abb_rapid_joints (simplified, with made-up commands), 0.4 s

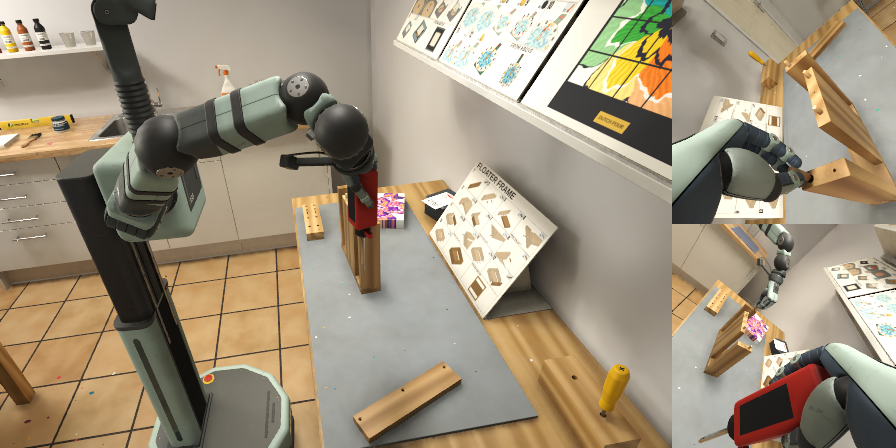R joints 146 37 27 51 56 -88 -128, 513 -352 473, 4 14 -99, 34 93 15, 25, tips -16 18 97, 20 50 103, 8 61 105, -10 61 102. L joints 106 45 85 90 58 -17 -94, 554 158 271, 0 0 -100, -54 84 0, 1, tips 13 -33 105, 20 -48 105, 5 -47 106, -8 -34 53. Torso joints 835. Base. Camera 447 -993 816, 4 85 -53, 99 -8 -7
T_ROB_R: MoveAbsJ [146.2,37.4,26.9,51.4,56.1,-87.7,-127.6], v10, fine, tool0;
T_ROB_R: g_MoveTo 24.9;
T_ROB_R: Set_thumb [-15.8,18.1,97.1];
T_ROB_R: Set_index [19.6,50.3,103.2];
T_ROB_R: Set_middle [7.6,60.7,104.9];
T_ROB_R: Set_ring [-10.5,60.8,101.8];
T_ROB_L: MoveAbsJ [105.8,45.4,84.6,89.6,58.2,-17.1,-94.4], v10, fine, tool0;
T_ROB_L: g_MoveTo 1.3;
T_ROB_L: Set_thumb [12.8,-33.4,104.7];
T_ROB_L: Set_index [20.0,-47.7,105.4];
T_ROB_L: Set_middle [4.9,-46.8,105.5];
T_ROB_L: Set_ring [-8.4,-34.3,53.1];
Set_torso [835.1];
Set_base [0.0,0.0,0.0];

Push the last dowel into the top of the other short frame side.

T_ROB_R: MoveAbsJ [146.3,37.4,26.9,51.4,56.2,-87.7,-127.6], v10, fine, tool0;
T_ROB_R: g_MoveTo 9.5;
T_ROB_R: Set_thumb [9.8,64.2,77.9];
T_ROB_R: Set_index [16.4,29.1,92.0];
T_ROB_R: Set_middle [5.5,45.9,99.9];
T_ROB_R: Set_ring [-8.8,52.7,99.7];
T_ROB_L: MoveAbsJ [105.5,45.6,84.4,89.5,57.9,-17.1,-94.7], v10, fine, tool0;
T_ROB_L: g_MoveTo 0.0;
T_ROB_L: Set_thumb [12.6,-35.1,104.2];
T_ROB_L: Set_index [19.7,-46.6,105.1];
T_ROB_L: Set_middle [4.7,-45.8,105.0];
T_ROB_L: Set_ring [-8.4,-34.3,54.2];
